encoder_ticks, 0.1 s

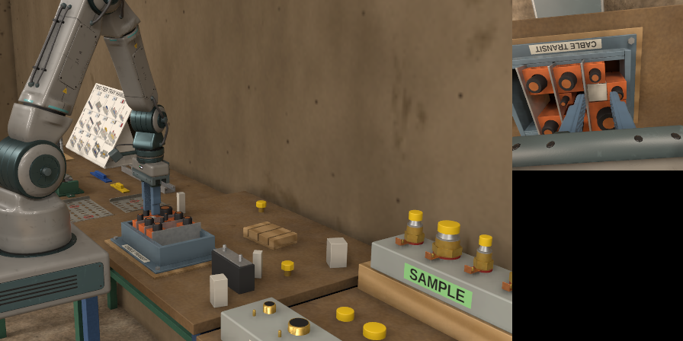R joints -15 22 11 133 -9 25 32, 389 154 100, 0 1 -100, -2 100 1, 33. Torso joints 575. Base. Camera -293 -1347 629, 53 81 -26, 84 -55 1
1877,2301,2174,3557,1944,2336,2416,33,575,0,0,2048

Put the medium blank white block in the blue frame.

1897,2288,2179,3552,1952,2354,2398,58,575,0,0,2048
